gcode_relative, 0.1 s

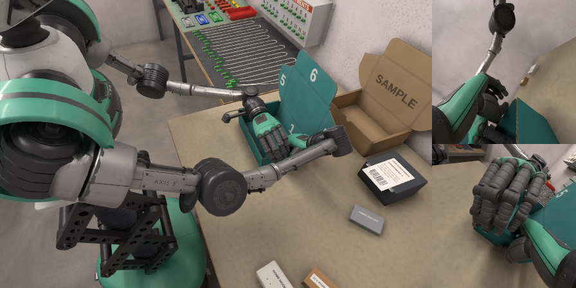R 549 -133 26, -10 -1 -99, -6 100 0, 3, tips 16 39 122, 21 58 125, 4 57 123, -12 55 121, -27 58 109. L 487 -143 90, 18 -75 -64, 36 66 -66, 13, tips 12 -38 122, 21 -66 125, 4 -66 125, -13 -66 121, -27 -68 109. Base. Camera 188 -517 693, 20 62 -76, 94 -34 -4

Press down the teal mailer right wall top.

T1 G91 G1 X0.0 Y0.0 Z0.0 A0.0 B0.0 C0.0 S0.4
T2 G91 G1 X0.0 Y0.0 Z0.0 A0.0 B0.0 C0.0 S27.7
T2 M100 (thumb) 0.8 2.8 0.6
